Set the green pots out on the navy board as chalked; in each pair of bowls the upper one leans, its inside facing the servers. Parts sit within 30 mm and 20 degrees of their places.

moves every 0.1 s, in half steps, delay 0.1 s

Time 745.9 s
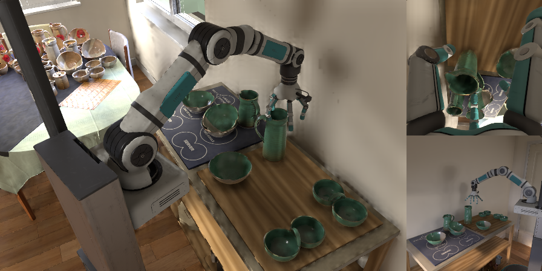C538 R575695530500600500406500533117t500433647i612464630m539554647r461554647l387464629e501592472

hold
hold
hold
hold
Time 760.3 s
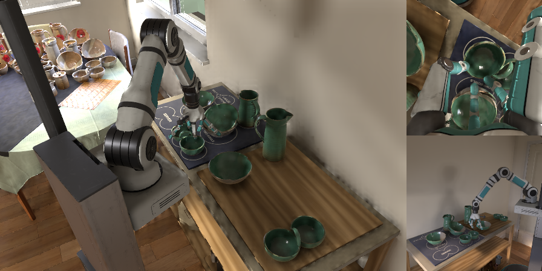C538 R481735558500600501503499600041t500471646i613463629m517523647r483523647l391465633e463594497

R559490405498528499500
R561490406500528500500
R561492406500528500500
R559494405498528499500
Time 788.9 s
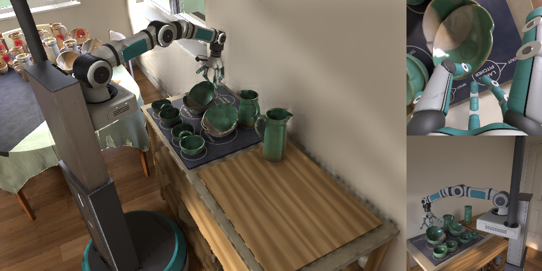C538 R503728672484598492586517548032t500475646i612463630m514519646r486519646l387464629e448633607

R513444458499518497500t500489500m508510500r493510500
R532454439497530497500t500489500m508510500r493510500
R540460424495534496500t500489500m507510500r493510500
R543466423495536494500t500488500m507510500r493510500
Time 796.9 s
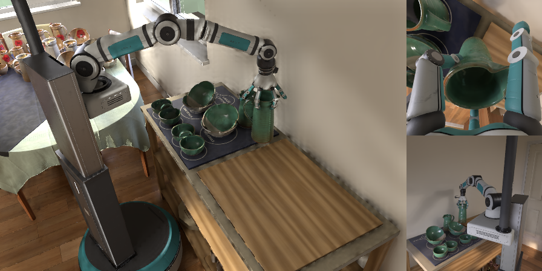C538 R559706574501600500498500400079t500453645i599468641m528540646r473538646l400468640e462614566

hold
hold
hold
hold
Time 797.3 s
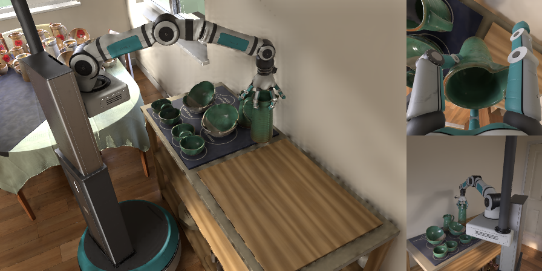C538 R558706572500600500498500400079t500453645i599468641m528540646r473538646l400468640e460614569

R493490508
hold
hold
hold
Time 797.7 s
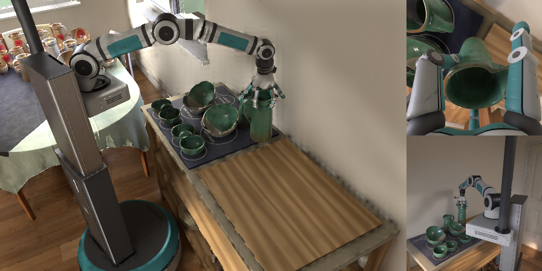C538 R558706574500600500498500400079t500453645i599468641m528540646r473538646l400468640e460614569

hold
R496464501t500529490i499500500r517476489
R492436504500498500500
R488406511500494500500i498500501m484474490
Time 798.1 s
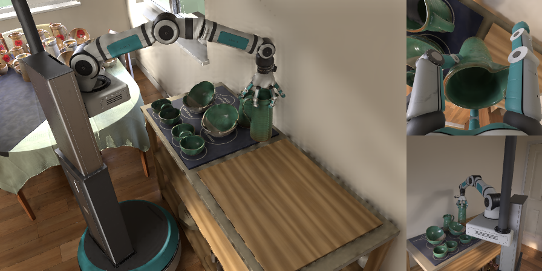C538 R558703574500600500498500400079t500453645i598468641m528540646r474538646l400468640e459613569

R481396519500488500500i496501502
R472392531500480500500
R464400543500474500500
R458408554500468500500i497501502r516475489
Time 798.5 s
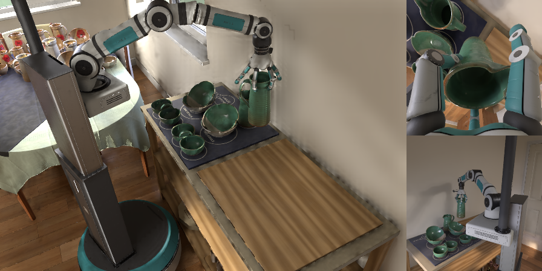C538 R554683579501600500510500400079t500453645i594469643m529540646r474538646l400468640e454601571

R456418560500464500500i496501502
R456430562499462502500
R456440562499462502500i499501500
R460448563502464501500i499501500
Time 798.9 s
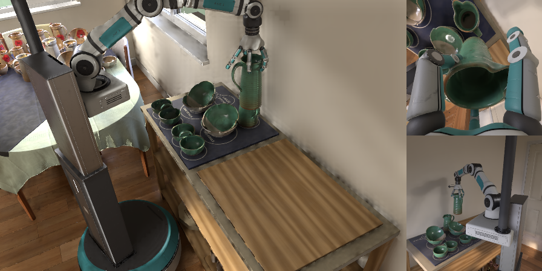C538 R545668592501600500536499407079t500453645i591470645m529540646r474538646l400468640e446589576

R462454563502464501500
R462460563500462500500
R463464564500462500500
R465470565500462500500
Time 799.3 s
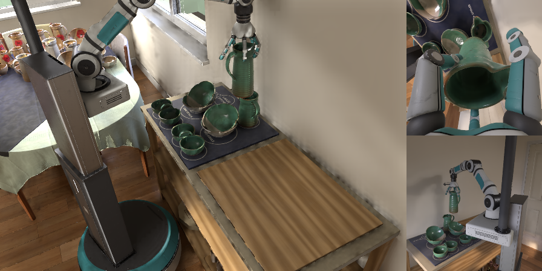C538 R538660606501600500561499421079t500453645i590471645m529540646r474538646l400468640e440582581

R469474566499464502500
R469478566499464502500
R471482566502462501500
R473484567502462501500
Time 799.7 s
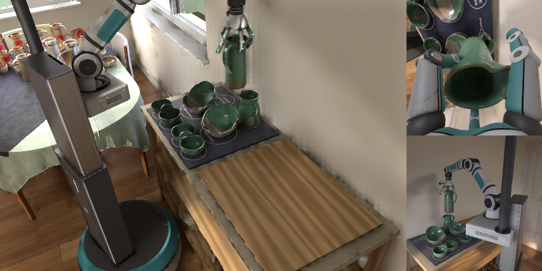C538 R532656620500600500580500441079t500453645i590471645m529540646r474538646l400468640e436580586

R475488568500464500500
R477492568500464500500
R479498569500462500500
R481504567500462500500
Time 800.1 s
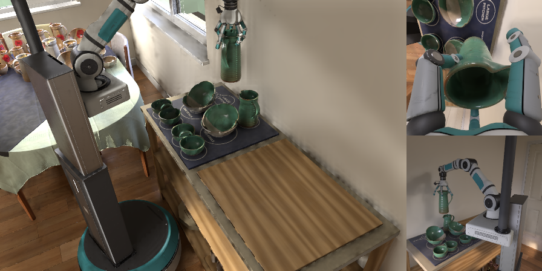C538 R527655635500600500594500465079t500453645i590471645m529540646r474538646l400468640e434580592

R483506568500462500500
R483512568502464501500
R484518571502464501500i499500501m482474489r515474489
R487526569500462500500
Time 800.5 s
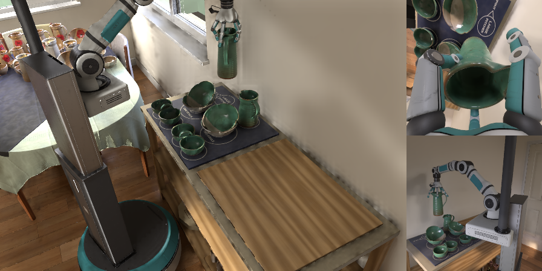C538 R524659651500600500600500493079t500453645i590471645m529540646r474538646l400468640e435585599

R489534570500462500500
R491548570502464501500
R493560569503464499500
R493572563501466498500
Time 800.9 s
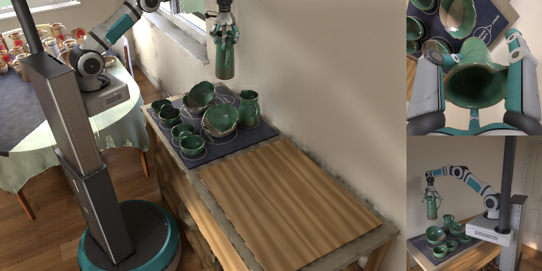C538 R522670667499600500598501521079t500453645i589471645m528540646r473538646l400468640e438595608

R494580555500472500500
R498590541500478500500
R499594529501484498500
R497596516503490499500
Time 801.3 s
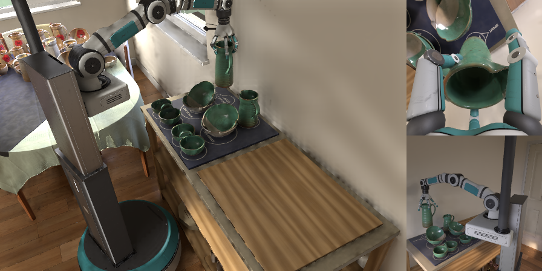C538 R521690678500600500591501540079t500453645i589471646m528540646r473538646l400468640e441609616

R498592506502494501500
R498580499
R499566497
R497544497
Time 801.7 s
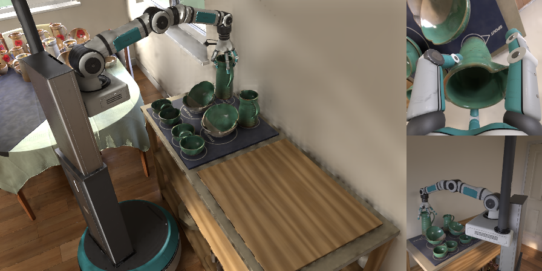C538 R521710680499600500590501544079t500453645i589471646m528540646r473538646l400468640e443621619

R497526495
R497508495
hold
hold
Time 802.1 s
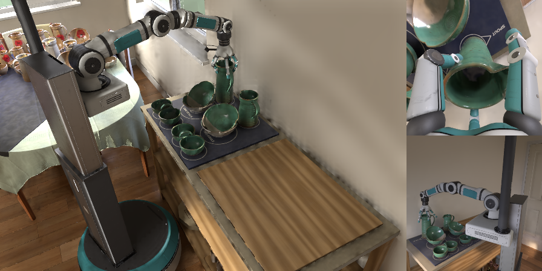C538 R521717680500600501590500544079t500453645i589471646m528540646r473538646l400468640e444625619

hold
R499504497t500516496m491485496r509485495
R499506497t500502500m499498500r501499500
Rt500499500m500501500r500501500
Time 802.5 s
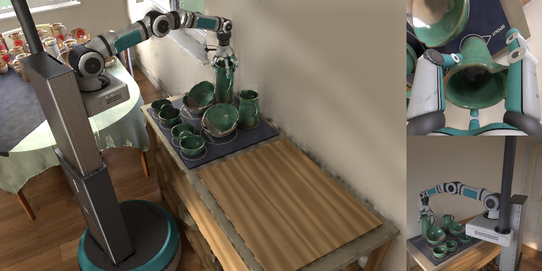C538 R521717681500600501590500544079t500452645i589471646m528540646r473538646l400468640e444626619

R499506496m500501500r499501500
Rt500501500m500501500
Rt500501500m501501500r499501500
Rt500498500m503504500r497504500
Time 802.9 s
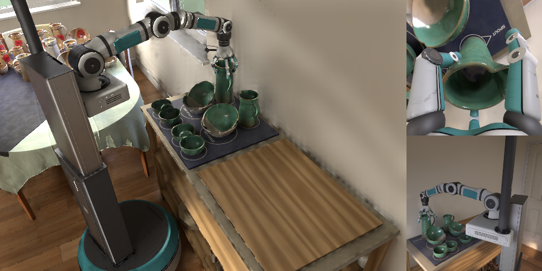C538 R521717680500600500590500544083t500449646i589471646m529541646r472539646l400468640e444627619

Rt500493500i512496493m505506500r494508500l494498495
Rt500491500i516495490m505506500r494508500l491497493
Rt500492500i517494489l493498495
Rt500496501i512496491
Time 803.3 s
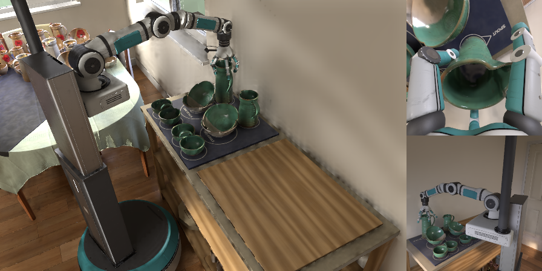C538 R521718680500600500590500544099t500441646i600468639m533546646r467546647l396466637e444627619

Rt500501501i509497492l496499496
R497498497i506498495l495498495
Rl494498494
Ri502499498
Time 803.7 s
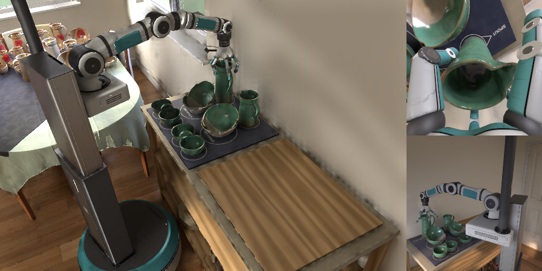C538 R521718680500600500590500544102t500440647i611464630m534548646r466547646l391465632e444627619

Rt500501500
hold
Ri503499497
R497484497t500497500i504499496m503503500r497503500
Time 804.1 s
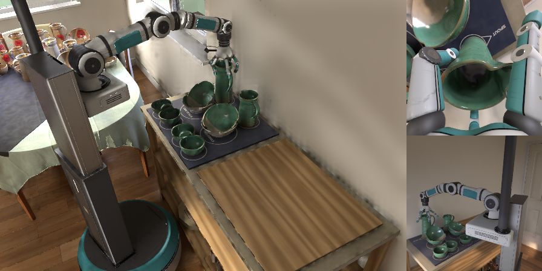C538 R521718680500600500590500544101t500441647i609464633m534548646r466547646l387463629e444627619

R497460497t500493500i504499496m505506500r495506500
R497438497t500490500i504499496m506508500r494508500
R495432494t500489500m507509500r493509500
R483438486t500491500m505507500r495507500
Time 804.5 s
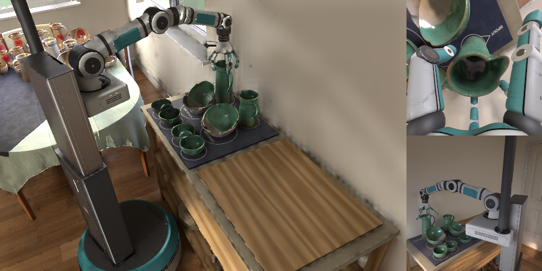C538 R521709680500600500590500544117t500433647i610464632m539554647r461553647l387463629e443622619

R465454472
R449464463
R437468453498500499500m501501500
R427468446
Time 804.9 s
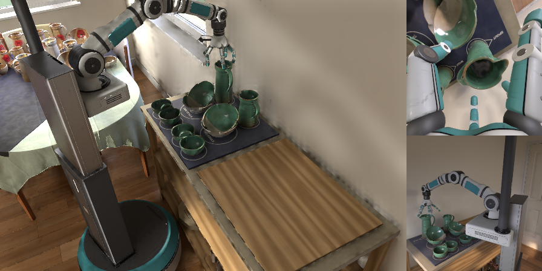C538 R513700675500600500590500544130t500426647i611464631m543559647r457559647l387463629e439604615

R418468441
R415470438
R420474440
R429478446
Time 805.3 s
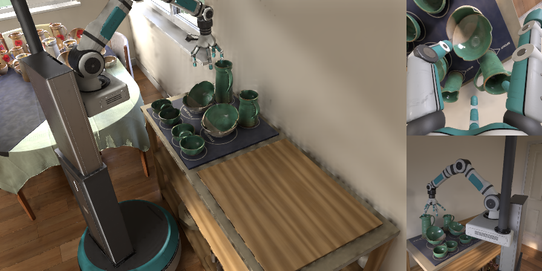C538 R496693662501600500590499544131t500426647i611464631m543559647r457559647l387463629e427583607

R442484457
R456488467
R475492480
R490496491500500500500
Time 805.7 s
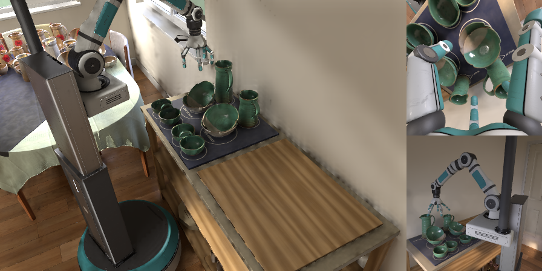C538 R484690654500600500590500544131t500426647i611464631m543559647r457559647l387463629e418572601

hold
hold
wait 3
R503498499
hold
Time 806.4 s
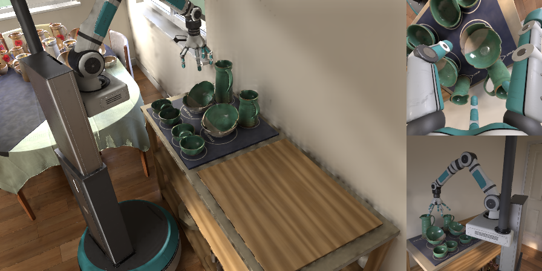C538 R484690654501600500590500544131t500426647i611464631m543559647r457559647l387463629e417571600

hold
hold
R512500476501506498500t500503500i502499498m499498500r501498500
R524504451503514497500t500507500m497495500r504495500
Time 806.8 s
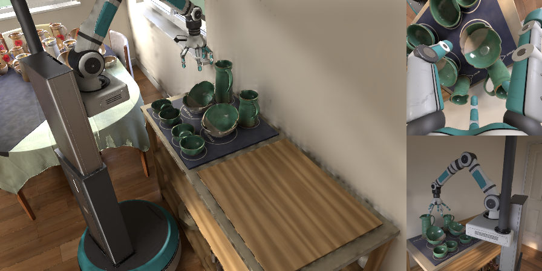C538 R484690654500600500590500544131t500426647i611464631m543559647r457559647l387463629e418571600

R537508428504522495500t500510500m495493500r506493500
R545510416504526495500t500510500m493491500r507491500
R549512408504528495500t500507500i502500498m493491500r507491500
R552512407504528493500t500505500m493490500r507490500
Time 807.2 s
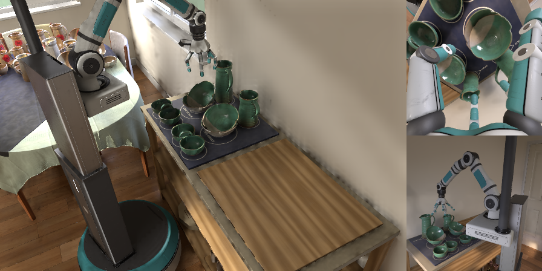C538 R492692641504600502595496530114t500435647i611464631m539553647r462553647l387463629e420570594

R549512408504528493500t500504500m493490500r507490500
R549510408506528494500t500505500m493490500r507490500
R549516408506528494500t500507500m493490500r507490500
R553524412506528495500t500508500m493490500r507490500
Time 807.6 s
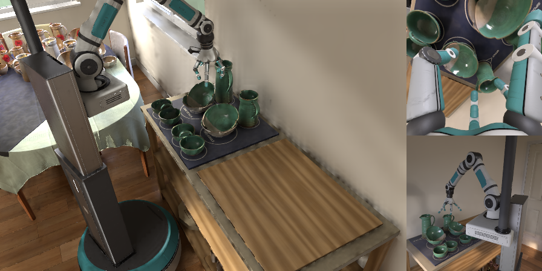C538 R503695621509600505599491509092t500441647i610464632m531542647r470541647l387463629e424570586

R554534420506526495500t500510500m493490500r507490500
R555546429506524495500t500511500m493490500r507490500
R554562441504520495500t500511500m493490500r507490500
R552574455503516497500t500511500m495494500r503496500
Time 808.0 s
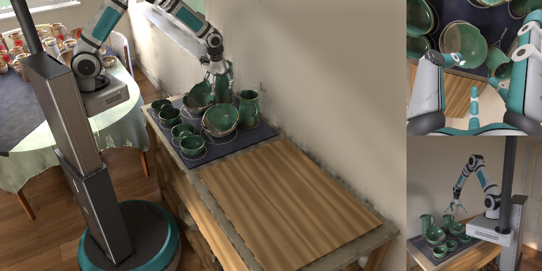C538 R513701606512599507599488491069t500451647i610464632m524532647r477532647l387463629e432574580

R546580472503512497500t500511500m496496500r503496500
R540582485501508496500t500512500m497497500r502497500
R530576497t500504499m498497499r502497499l500500501
R524564503501502498500t500512495i500500499m492489495r508489495l502501502
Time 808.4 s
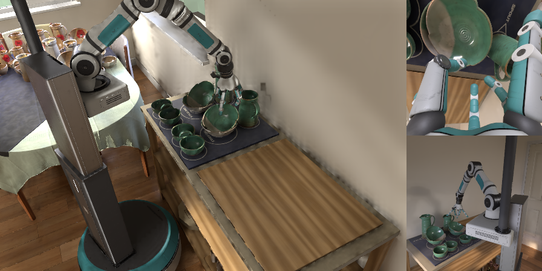C538 R526720597515599508597487479046t500466647i610464632m517524647r483524647l387463629e444587579

R515546505t500503500i503499497m500499500r501499500l500500501
R510530503t500505499i503499497m498498499r502498499l501500501
R503512503t500510496i501499499m496494497r504494497l504501504
Rt500499501i504499496m502503501r498503501l499500500
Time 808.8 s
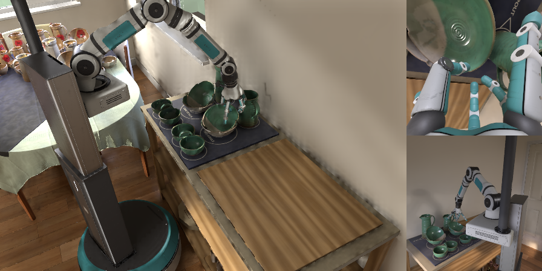C538 R530731598515598508597487478034t500473646i609465633m514519645r486520645l388464630e450596580

R498498499
Ri504499496
hold
R498496499
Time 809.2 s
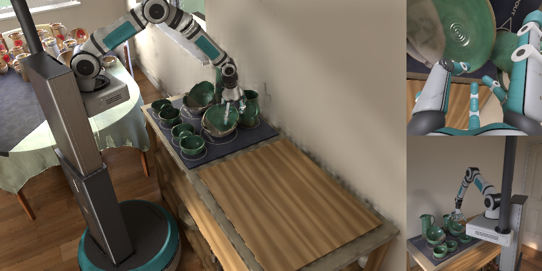C538 R530732598516598508597486478037t500473646i610465632m515521646r485521646l388464631e451597580

R497496501
R497496501
R497496501
hold
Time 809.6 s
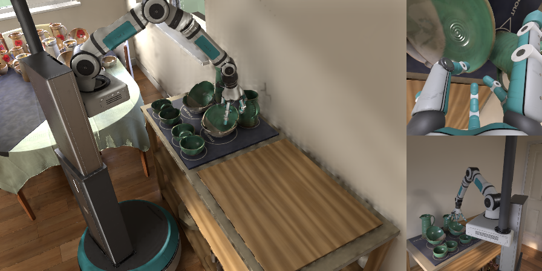C538 R530732599516598508597486478039t500472647i610465632m516522646r484522646l388464631e451597580

hold
hold
R501514503t500504500m499498500r501498500
R507530504t500505500m498497500r502497500
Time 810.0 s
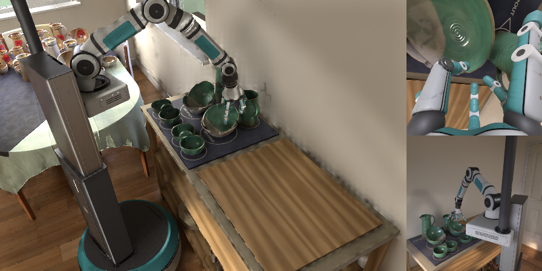C538 R530732599516598508597486478039t500472647i610465632m516522646r484522646l388464631e451596580

R507538504
R503538503t500503498i503499497m498498499r502498499l499499499
R500534500t500509496i500499500m495493497r505493497l501500501
R498526499t500499500i503499497m500501500r499500500l499499499
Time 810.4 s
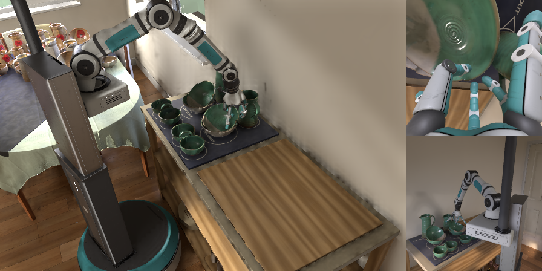C538 R532740600515599508597487478030t500478646i610465632m514519646r486519646l388464630e454603581

R498514499t500504499i502499498m498497499r502497499l500500499
Rt500507497i499500501m496495497r504495497l503501503
Rt500511495i495502504m495492496r505493496l506502505
Rt500495502i504499496m502502502r498502502l498499498
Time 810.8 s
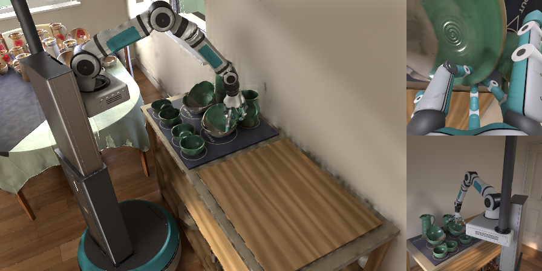C538 R532743600516598508597486478018t500485643i609464633m510515644r490515644l389464631e455606581

Ri505499496r496505504l497499497
Rt500490505r495506504l493498494
R496498499i502499498r498503502l496499496
Rl497499497
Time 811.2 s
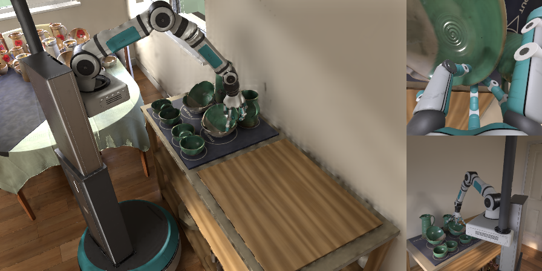C538 R532743600516598508597486478028t500478646i612464630m513517646r487518646l389464631e455606581

Ri501499498
hold
Ri503499497
Ri502499498
Rt500504500i503499497m498498501r503496500
Rt500506500m497496501r504495500
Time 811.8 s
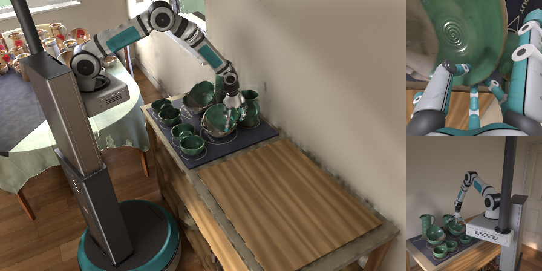C538 R532743600516598508597486478029t500477647i610464632m513518646r486519647l387463629e455605581

Rm497496500
Rt500506499m496495499r504495499
Rt500506499m496495499r504495499
Rt500505500m497495500r504495500
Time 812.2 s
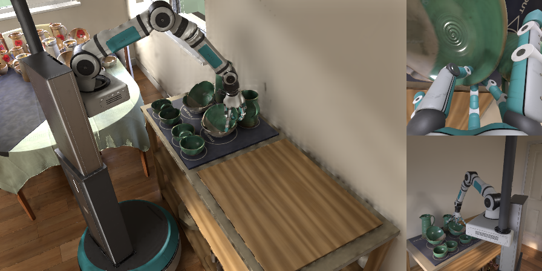C538 R532743600516598508597486478016t500485646i610464632m510514647r490513647l387463629e455605581

Rt500504500m497496500r503496500
Rt500504501m497496500r500500499
Rt500505500m496495499
Rt500505500m496495500
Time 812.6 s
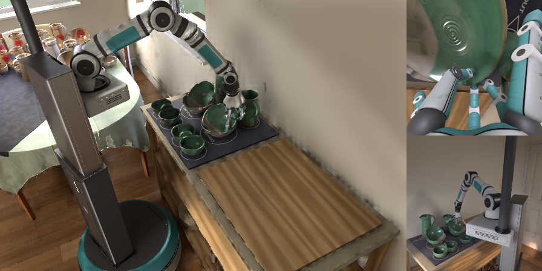C538 R532743600516598508597486478008t500490647i610464632m507510648r492511647l387463629e455605581

Rt500505496m496495496r504494497l501500501
R498500499t500516489i501500500m491486489r511485491l505502504
Rt500525479i497501502m486479480r516478483l506502505
Rt500527478i494502505m484478479r516477481l506502505
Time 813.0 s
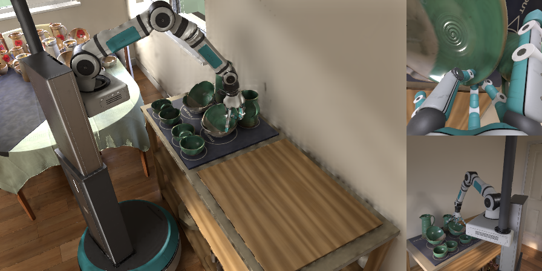C538 R532743600516598508597486478003t500492646i610464632m506508647r494510646l390464631e455606581

R498492499i494502505l506502505
R499486497t500525480i494502505l506502505
R499480497498500499500i494502505l506502505
R497476497i494502504l506502504
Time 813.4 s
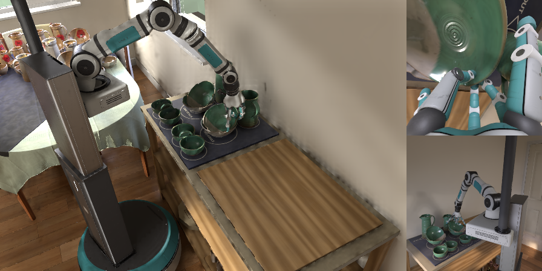C538 R532742599515599508597487478001t500493645i603466637m505507646r494509646l397466637e455605581

R497474497r515479482l506502504
R497476497i498501501l506502504
R497478497i497501502l506502504
R494478498i496501502
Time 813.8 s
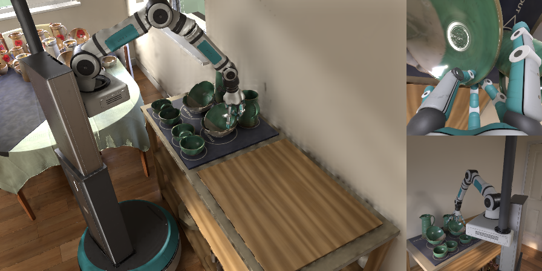C538 R532737599516599507597486479001t500493645i598468641m505507646r494508645l403468642e453602581

R494482498
R496490499
Rt500526479i497501501r514481484l500500499
hold
Ri496501502m484480482l500500499
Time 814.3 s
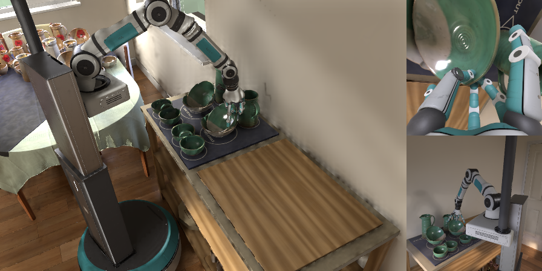C538 R531735599516599507597486479001t500492646i593469643m505506646r494507645l407470644e452600580

R498498499t500514491i499500500m492490492r508490493l499500500
R498500499t500501500i502499499m500499500r501500500l500500501
Rt500499500m500501500r500501500
Rm500501500r500501500
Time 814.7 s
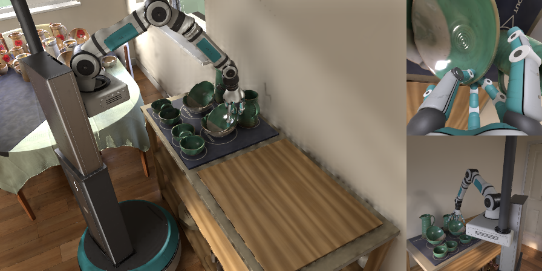C538 R532735599516599507597486479003t500491647i592470644m506507646r494508646l406469643e452600581

Rt500500499i501500500m500501499r500500499
Rt500500499r500500499
Rt500495499i501500499m502503499r498503499l499500499
Rt500489499i510497494m505507500r495507500l491497494
Rt500487500i513496491m506509501r494509501l490497493
Rt500491501i513496491m505508501l488496492
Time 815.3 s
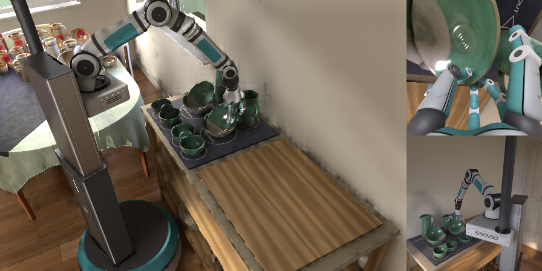C538 R531736599516599507597486479012t500486645i595469642m508510645r491512645l406469643e452600580

Ri510497492r498504501l489496491
Ri508498494l490497492
Rl495498495
R496492499t500497500i503499497m502503500r498503500
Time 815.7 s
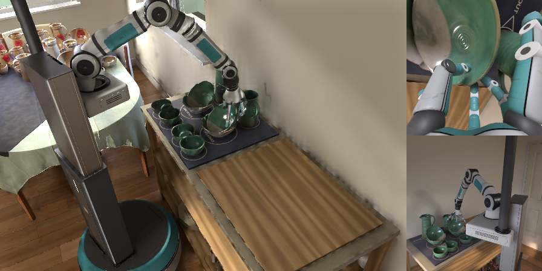C538 R531736599516599507597486479029t500477646i608465633m513518646r487518646l393465634e452600581

R492480498l496499496
R491470495l498499498
R491466495
R489462495
